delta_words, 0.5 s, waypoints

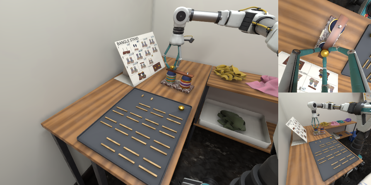R 219 362 824, 0 100 0, -66 0 -76, 33, tips 0 -22 199, 20 11 199, -20 11 199. Camera 485, 1 56 83, 100 -1 0

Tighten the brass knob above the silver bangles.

R left 2 near 1 ccw 78 open 3t500498501i501500500m500500500
